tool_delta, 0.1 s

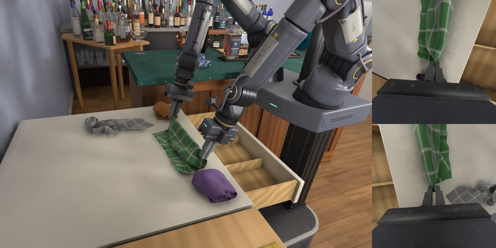R -34 457 875, -25 93 -27, -88 -33 -33, 7. L 79 456 621, -37 93 -1, 84 34 43, 3. Base. Camera 1301, 2 49 87, 100 -4 0

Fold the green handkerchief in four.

R498487505497500499497 L498514505502500500498 B500500500
